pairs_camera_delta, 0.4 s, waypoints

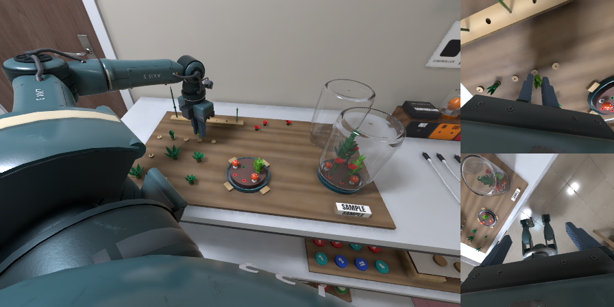R 334 -64 99, 0 72 70, 68 51 -52, 110. L -104 -74 674, 1 72 70, 78 43 -46, 18. Base. Head 47 44. Camera 1296, 0 -72 -70

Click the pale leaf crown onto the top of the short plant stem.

R: position x=+0 y=+0 z=+0 | L: position x=+106 y=+21 z=-105 rotation rx=-0.1 ry=-0.1 rz=+0.1 grip=-3 | base forward=+0 left=+0 turn_left=+0.0
